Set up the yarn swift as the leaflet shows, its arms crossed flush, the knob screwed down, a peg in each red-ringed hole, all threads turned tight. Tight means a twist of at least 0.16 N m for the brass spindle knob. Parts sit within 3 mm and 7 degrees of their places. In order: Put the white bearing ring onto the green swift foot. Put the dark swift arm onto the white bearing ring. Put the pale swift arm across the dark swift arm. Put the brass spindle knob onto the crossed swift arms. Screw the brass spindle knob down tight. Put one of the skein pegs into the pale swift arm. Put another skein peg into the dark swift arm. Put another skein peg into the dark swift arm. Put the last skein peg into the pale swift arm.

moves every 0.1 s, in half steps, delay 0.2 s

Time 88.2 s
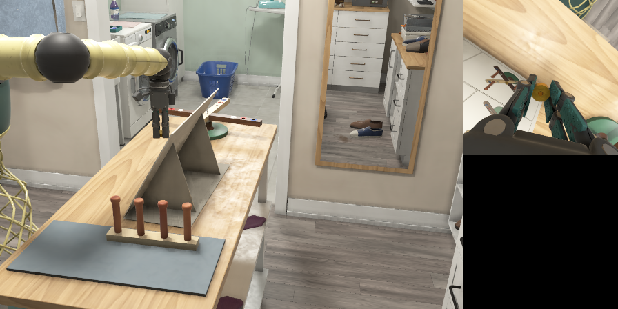C524 R443655645500600500490500600027e408571535

R551494596500482498500
R551496596502482498500
R551496596502484498500
R551496594500484498500
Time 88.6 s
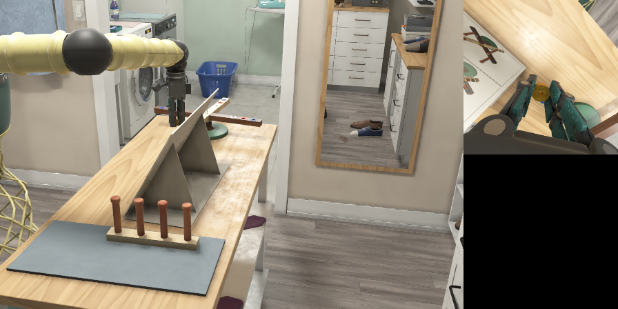C524 R454653666499600499478500597027e415572557

R551496594500484498500
R553496596500484498500
R553496594500484498500
R549498590500484498500
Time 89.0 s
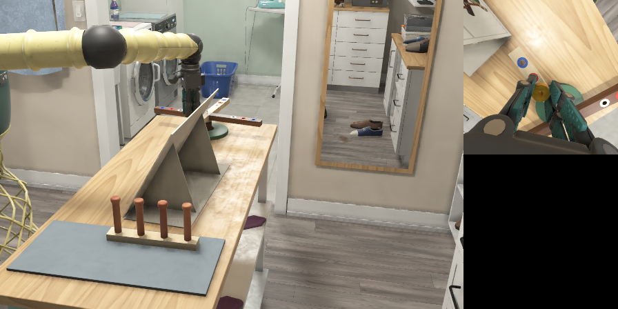C524 R465651687499600500466500594027e419574579

R545500581502486498500
R540502571502486496500
R534504561500484496500
R525508545500484498500
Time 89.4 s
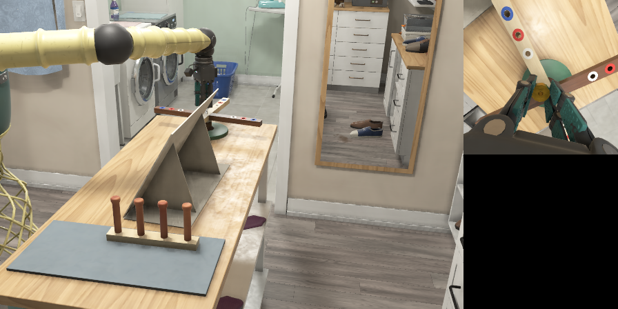C524 R476650706499600500455499589027e418577604

R517512529500484498500
R512514512500486498500
R506514504500488500500
R502512500500492500500
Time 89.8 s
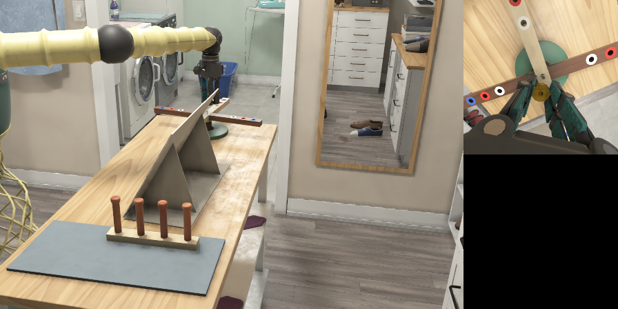C524 R481651717500600500444500583027e416580618

R500510500500494500500
R502508500500494500500
R502508498500496500500
R502506498500498500500
